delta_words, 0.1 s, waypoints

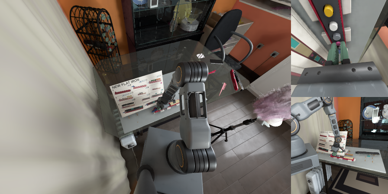R 121 782 377, -25 96 -11, 38 0 -92, 9. Base. Head 12 58. Camera 828, 0 85 53, 100 0 0

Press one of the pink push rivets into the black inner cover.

R left 1 down 9 ccw 1 close 9 B500500500 E499500
